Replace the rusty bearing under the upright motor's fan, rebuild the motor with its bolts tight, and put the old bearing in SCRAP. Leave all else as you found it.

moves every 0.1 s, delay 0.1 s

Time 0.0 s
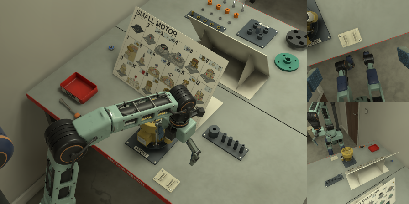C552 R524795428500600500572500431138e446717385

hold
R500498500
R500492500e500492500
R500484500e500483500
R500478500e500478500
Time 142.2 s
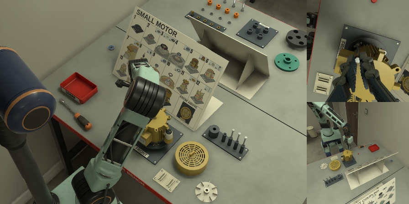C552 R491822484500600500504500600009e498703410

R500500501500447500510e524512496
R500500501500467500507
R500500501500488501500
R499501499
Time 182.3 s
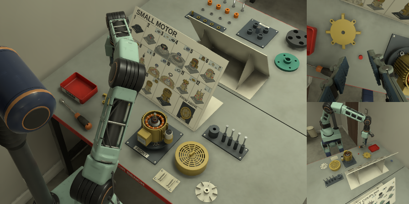C552 R472806524500600500598500483042e483716441

R541497451499510500500e513475458
R539500453499510500500
R539502453499510500500
R541505452499510500500
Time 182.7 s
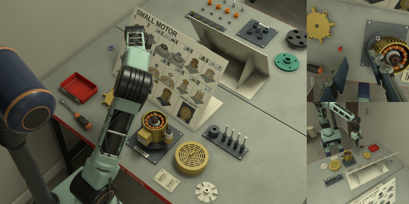C552 R492805501500600501594501467042e488702418

R538508454499510500500
R529515464499510500500
R518518478499508500500
R509513490
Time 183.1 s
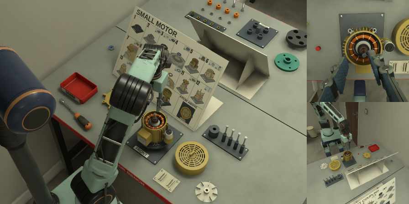C552 R504809487499600501589501455042e488698409

hold
hold
hold
R500510500
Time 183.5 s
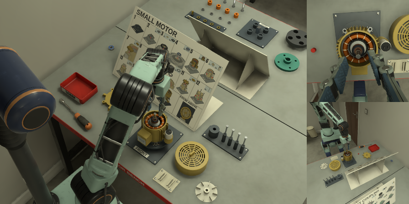C552 R505811485499600500588501453042e488698409

R500521500
R500527501
R500525501
R500522500
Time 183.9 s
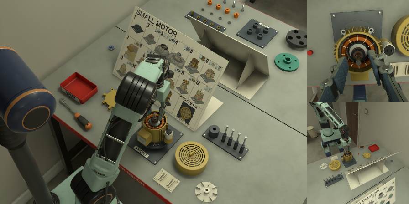C552 R506821485500600500588500453042e492701413

R500518500
R500511500
hold
hold
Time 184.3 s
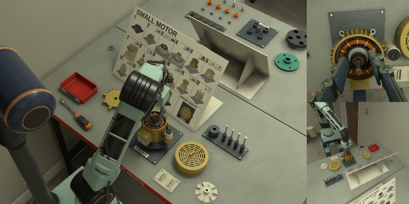C552 R506827485500600500588500453042e493703415

R500500500500500500460
R500500500500500500460
R500500500500500500460
R500499500500500500465
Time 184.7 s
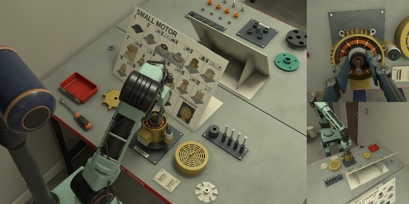C552 R506826485500600500588500453031e493703415

R500500500
hold
hold
hold
R500487500e499497493
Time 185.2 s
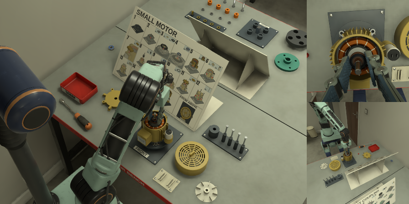C552 R506826485500600500588500453030e493703415

R500474500
R500467500
R500467500
R500473500
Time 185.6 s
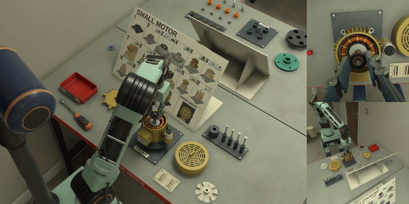C552 R506817485500600500588500453030e491700411

R500480500
R500490500
hold
hold
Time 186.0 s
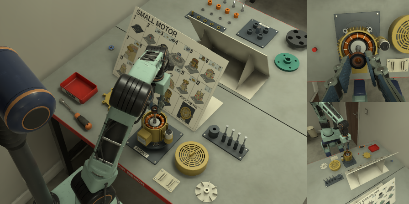C552 R506808485500600500588500453030e488698408

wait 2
B500501500
B500504500
B502507500
B503511500
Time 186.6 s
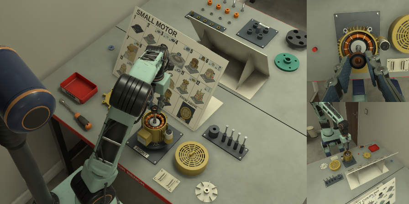C552 R505808486499600500588501453030e487698409

B505514500
B506518500
B506521500
B507525500
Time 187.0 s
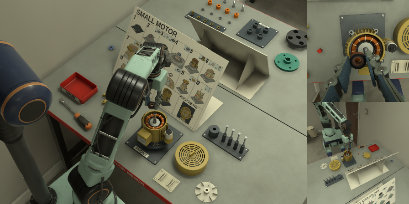C552 R502808491499600500588501453030e484698414

B508527500
B509530500
B510532500
B511534500
